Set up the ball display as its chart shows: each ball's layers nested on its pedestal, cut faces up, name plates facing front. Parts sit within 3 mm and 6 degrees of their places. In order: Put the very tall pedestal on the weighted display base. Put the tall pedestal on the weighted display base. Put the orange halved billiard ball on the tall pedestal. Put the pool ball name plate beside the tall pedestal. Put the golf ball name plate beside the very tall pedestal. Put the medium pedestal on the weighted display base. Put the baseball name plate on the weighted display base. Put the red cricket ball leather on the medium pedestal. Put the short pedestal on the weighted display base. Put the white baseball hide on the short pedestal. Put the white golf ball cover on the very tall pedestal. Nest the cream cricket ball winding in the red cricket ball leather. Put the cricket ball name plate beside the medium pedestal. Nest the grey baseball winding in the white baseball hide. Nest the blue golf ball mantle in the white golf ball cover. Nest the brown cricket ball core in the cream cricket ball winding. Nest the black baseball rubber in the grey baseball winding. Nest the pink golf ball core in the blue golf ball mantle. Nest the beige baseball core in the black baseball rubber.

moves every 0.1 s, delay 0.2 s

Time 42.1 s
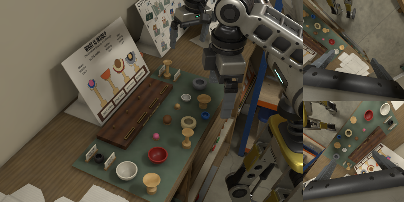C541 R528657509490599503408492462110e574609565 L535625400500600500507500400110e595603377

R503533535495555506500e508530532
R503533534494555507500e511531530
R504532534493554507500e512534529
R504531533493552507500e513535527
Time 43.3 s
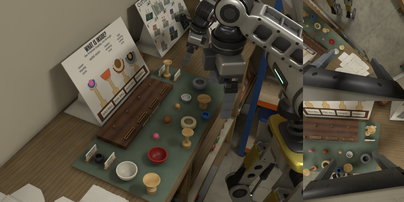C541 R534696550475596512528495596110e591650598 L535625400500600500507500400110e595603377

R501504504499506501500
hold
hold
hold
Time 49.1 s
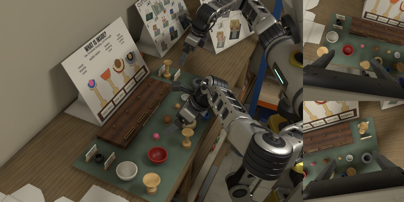C541 R534699554474596514547500588110e595656600 L516698457453585525547500588110e559643374

R484495524501497502460
R477499535501495503500
R473507541502494504500
R473515542502494505460
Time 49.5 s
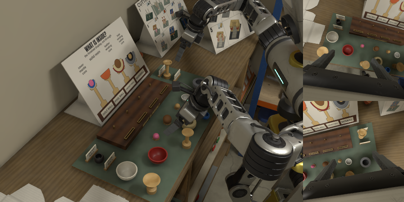C541 R529698561472595514544500590110e597658600 L516698457453585525547500588110e559643374

R475526538502493506479
R478534532503493506500
R485538521503494505500
R492536511502496504500
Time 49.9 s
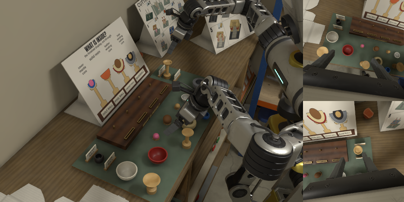C541 R519706578464593513536501593053e603664601 L516698457453585525547500588110e559643374

R497527505
R499517501500499501500
hold
R500503500
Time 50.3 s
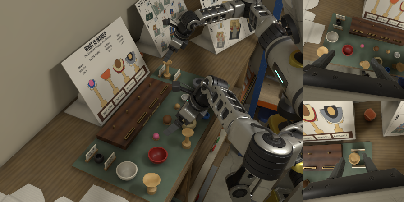C541 R515719583460591513531500595053e605666601 L516698457453585525547500588110e559643374

hold
hold
R500506499 L502497503500500500460
R500513499 L506494508500501501460
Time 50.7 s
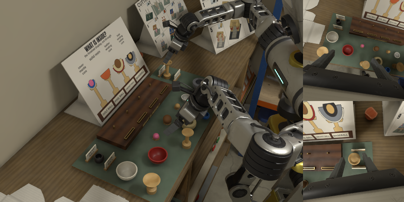C541 R515720583460591513530500595053e605666601 L516698457453585525547500588110e559643374

R500515500 L514497519502502504460
R501512500 L521504527504504506479
R501508500 L522516530505506509500
R500505500 L520527527506507511500
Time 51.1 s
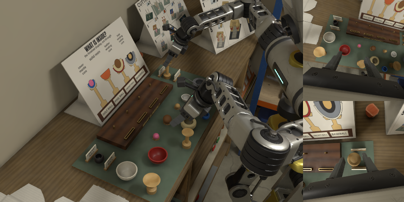C541 R515725583460591513530500595053e604666601 L520697463451582528549500587056e558642376

L516536522507507511500
R500501500500500500481 L511540515507506510500
L506537509506505508500
L503531505504504506500
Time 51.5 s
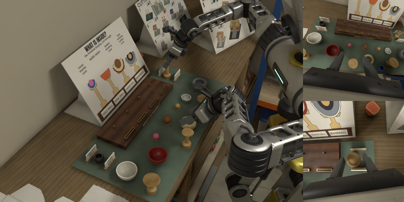C541 R515727583460591513531500595053e604666601 L528710473442571540557500582056e552651381

L501522502502503503500
R500499500 L500514500
R499493499500500500494e500497501 L499506499
R498486497e498496501
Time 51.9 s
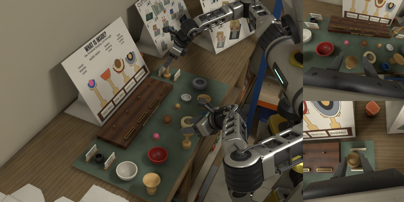C541 R516727583460591513531500595039e604666601 L529722475440565547562500579056e551666381

R492482486 L500500500
R485480474
R479482464
R476487458e457483490
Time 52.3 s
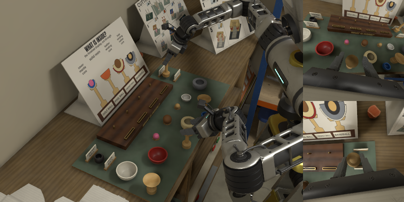C541 R513721579460591513531500595039e602664601 L530723475440565547562500579056e551666381

R474491456e454484485
R474494455e454484481
R474494455e455485477
R474496455e457486474
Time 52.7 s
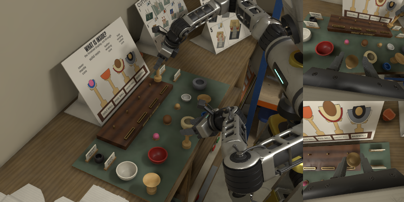C541 R502716561460591513531500595039e585656597 L529723475440565547561500579056e551666381

R474497456e459486470
R474497456e462489468
R474497455
R474498455
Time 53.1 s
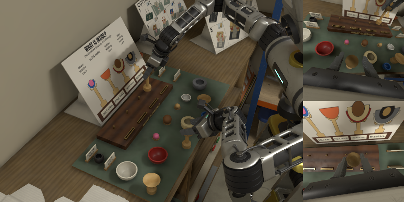C541 R491714542460591513531500595039e566650586 L529723475440565547561500579056e551666381

R474499455
R474499455
R475499455
R474499455
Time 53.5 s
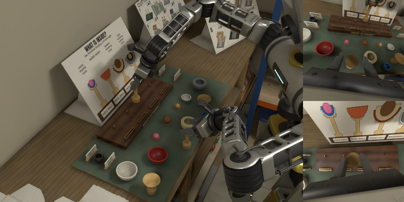C541 R478714520460591513531500595039e547648566 L529723475440565547561500579056e551666381

R474500456
R475501457
R478502462
R481503468
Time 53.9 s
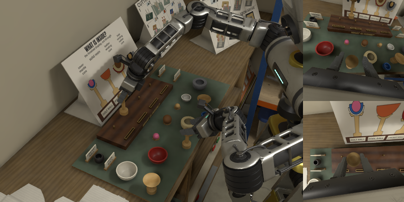C541 R468714504460591513531500595039e540650551 L529723475440565547561500579056e551666381

R487503479
R493504489
R497503497
R498501499
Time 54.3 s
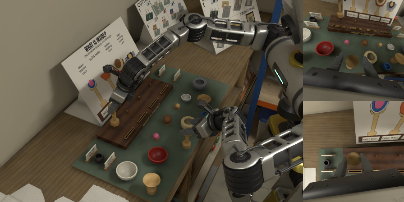C541 R461715492460591513531500595039e536654534 L529723475440565547561500579056e551666381

hold
hold
hold
R500503501 L500506500
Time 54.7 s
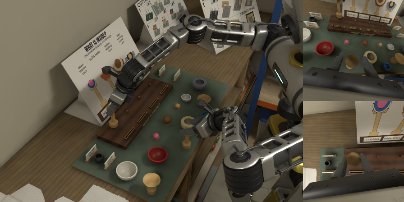C541 R460716491460591513530500595039e535655532 L529723475440565547562500579056e551666381

R501505501 L500511500500500501500
R501507501 L500512500
R500508500 L500510500
R500508500 L500509500
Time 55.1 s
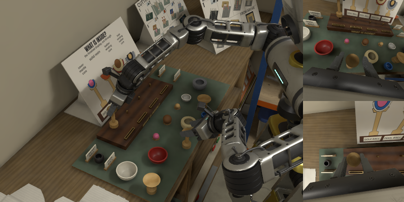C541 R461717491460591513531500595039e535655532 L529726475440564547562500579056e551668381

R500508500 L500508500
R500505500 L500505500
R500503500 L500503500
R500501500
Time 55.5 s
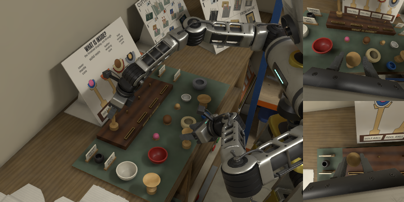C541 R461721492460591513531500595039e535657532 L529729475440564547562501579056e552671381

hold
R500500500500500500510 L499500500500500500481
R500500500500500500508
L500500500
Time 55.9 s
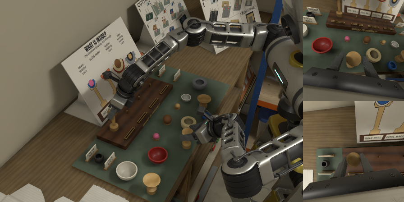C541 R460721492460591513531500595041e535657532 L529730475440564547562501579051e552671381

hold
R500499500 L500500500500500500493
R500493500 L500500500500500500504
R500486500 L500499500
R501481501 L500494500
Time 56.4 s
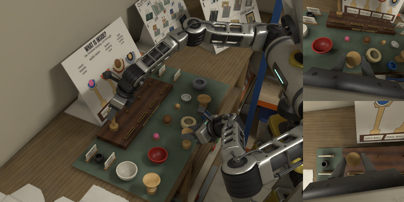C541 R460721492460591513531500595047e535657532 L529730475439564547562501579042e552671382

R502481505 L498487502
R508485518500501501500e504484522 L488480508
R515492531500501501522 L478477515
R520498543501502501500 L467480522
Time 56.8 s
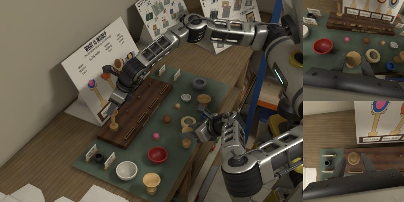C541 R461714492460591513531500595047e536654534 L529727475439564547561501579043e551670382

R523502549501503502500 L462486526
R524504551501503503500 L459490527
R524505552502503503500 L459493528
R523506551502504503500 L458495528
